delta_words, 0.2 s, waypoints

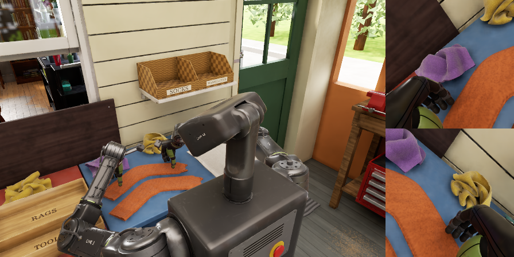R -119 696 998, 1 100 0, -55 1 84, 46, tips 15 16 124, 21 77 125, 4 77 125, -12 78 122, -27 80 109. L -328 693 877, 0 100 0, 55 0 -83, 46, tips 15 -16 124, 21 -77 125, 4 -77 125, -12 -78 122, -27 -80 109. Base. Camera 1536, -1 46 89, 100 2 0

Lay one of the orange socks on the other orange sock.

R down 6 tipaway 0 close 1t500500499i500500500m500500500r500500500l500500500 L down 6 cw 1t500500499i500501500m500500500r500500500l499500500 B500500500
